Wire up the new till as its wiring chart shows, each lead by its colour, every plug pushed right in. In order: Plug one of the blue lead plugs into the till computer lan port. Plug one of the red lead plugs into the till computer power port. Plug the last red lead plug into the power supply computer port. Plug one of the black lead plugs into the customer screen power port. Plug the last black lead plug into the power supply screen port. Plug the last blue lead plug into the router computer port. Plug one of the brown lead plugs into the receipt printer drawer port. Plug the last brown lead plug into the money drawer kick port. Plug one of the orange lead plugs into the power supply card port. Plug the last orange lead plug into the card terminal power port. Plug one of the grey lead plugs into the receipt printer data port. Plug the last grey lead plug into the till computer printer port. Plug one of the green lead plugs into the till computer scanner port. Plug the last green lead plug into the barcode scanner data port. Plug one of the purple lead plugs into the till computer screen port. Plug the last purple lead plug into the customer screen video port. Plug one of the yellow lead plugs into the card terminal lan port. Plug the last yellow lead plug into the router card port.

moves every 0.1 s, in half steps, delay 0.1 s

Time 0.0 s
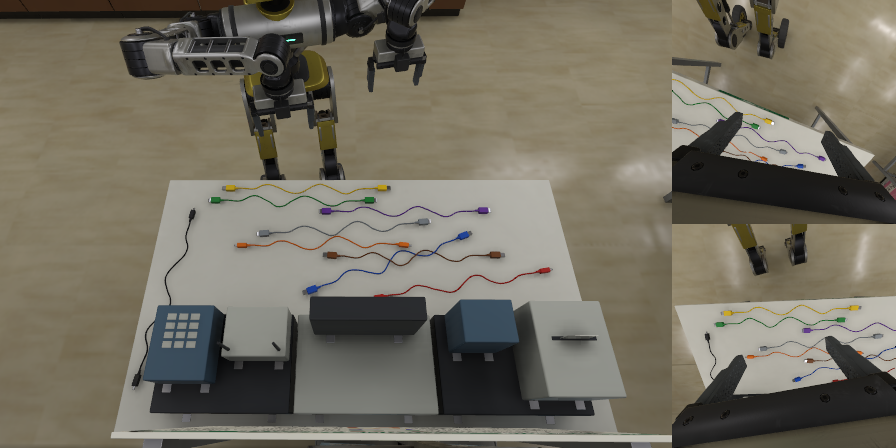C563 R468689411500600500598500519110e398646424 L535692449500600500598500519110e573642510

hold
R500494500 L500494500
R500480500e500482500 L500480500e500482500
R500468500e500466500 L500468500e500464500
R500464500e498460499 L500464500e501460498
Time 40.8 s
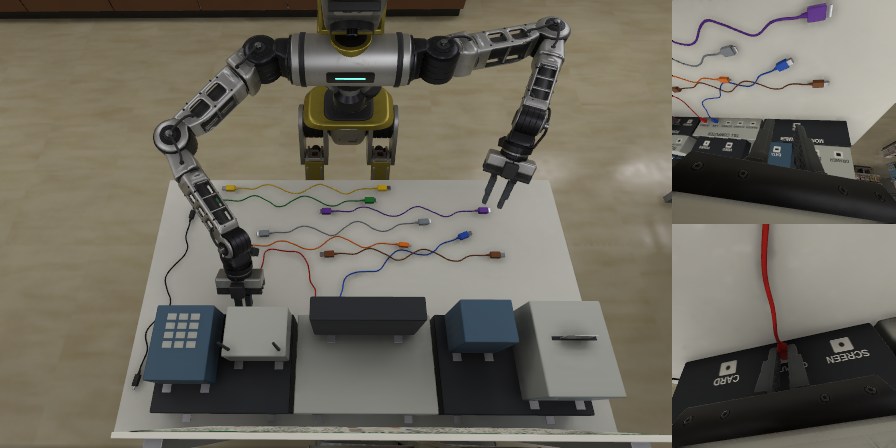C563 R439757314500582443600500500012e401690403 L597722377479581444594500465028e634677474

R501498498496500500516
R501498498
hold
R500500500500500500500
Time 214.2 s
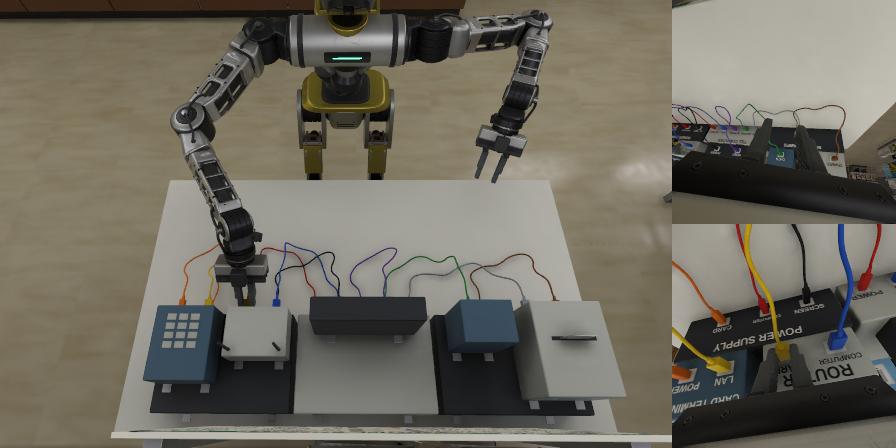C563 R445732313500582442600500500017e413684409 L596722396481580444594499466033e632685494

hold
hold
R498496504
R498482517
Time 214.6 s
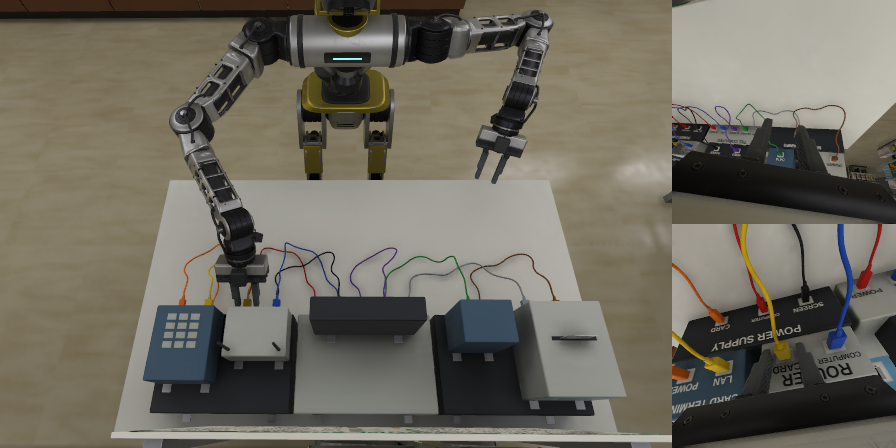C563 R445732313500580441600500500033e412684409 L596722395481581444594499466033e632685494

R499464536500498500500e467480519
R498458567500494500500e445476536
R492462596500490500500e423478559
R475476611500488500500e413486578
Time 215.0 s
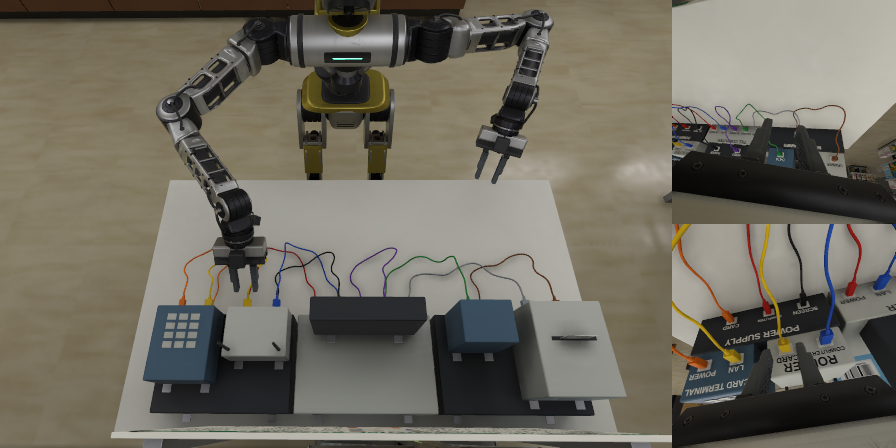C563 R445725324502580440600500503033e405681414 L596722395480581444594499466033e632685494

R459490616500486500500e415492593
R449500618502484501500
R445502616502484501500
R444502615503484499500
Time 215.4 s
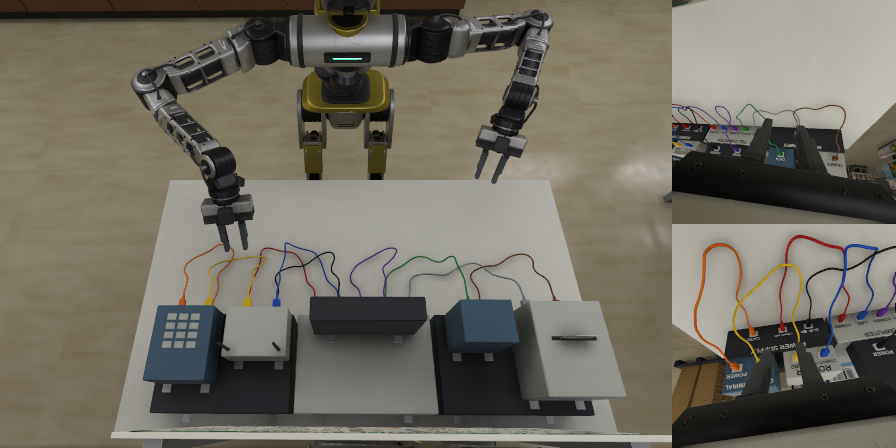C563 R436722349508580440599501514033e387679433 L596722396480581444594499466033e632685494

R444502615503484499500
R443504617502484501500
R445502616500484500500
R448500611500484500500
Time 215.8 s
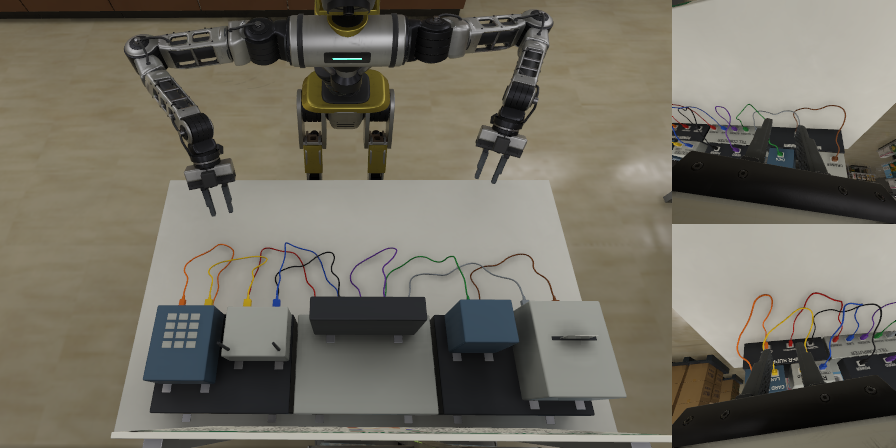C563 R424723374514580442597501525033e376678461 L596722396480581444594499466033e632685494

R452502599502486501500e506492630
R462502575502490501500e512498601
R475500552501492498500
R486500527
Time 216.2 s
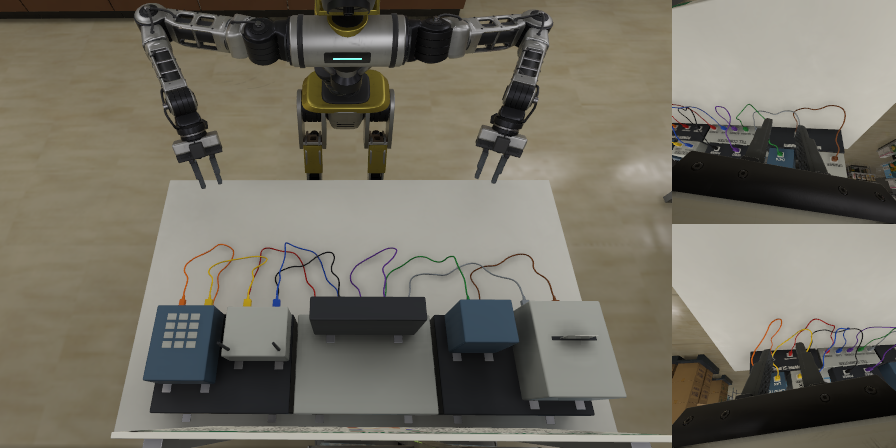C563 R415723392519580443594501533033e376676489 L596722396480581444594499466033e632685494

R495502509
hold
hold
hold
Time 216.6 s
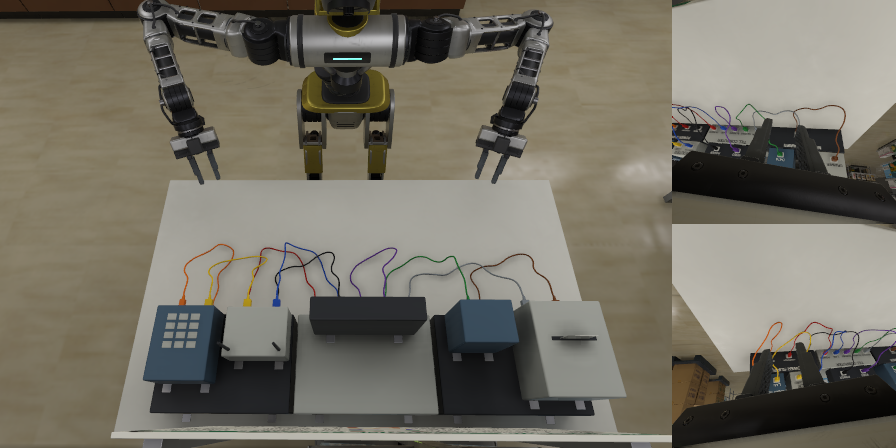C563 R414723395521580444594500535033e377676494 L596722395481581444594499466033e632685494

hold
hold
hold
hold
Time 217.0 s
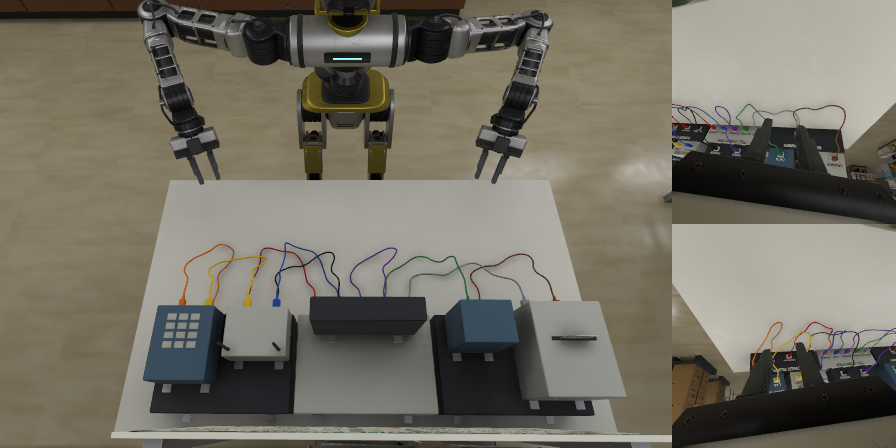C563 R414723395520580444594500535033e377676493 L596722396481581444594499466033e632685494

hold
hold
hold
hold
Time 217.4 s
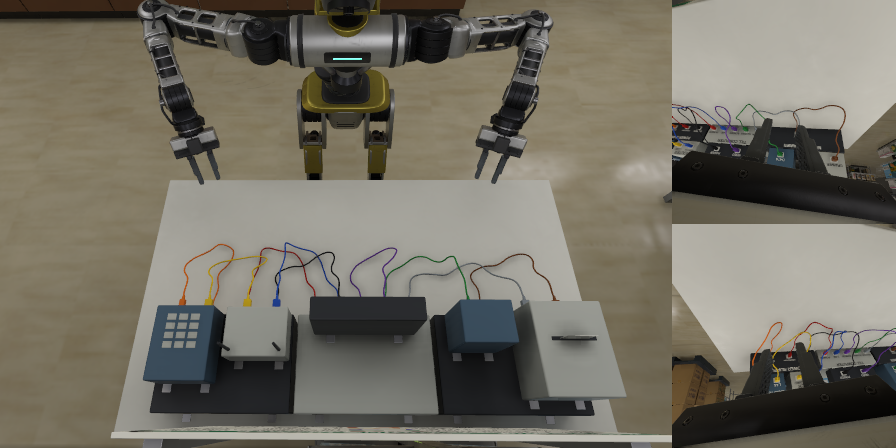C563 R414723395520580444594500535033e377676493 L596722396481581444594499466033e632685494

done
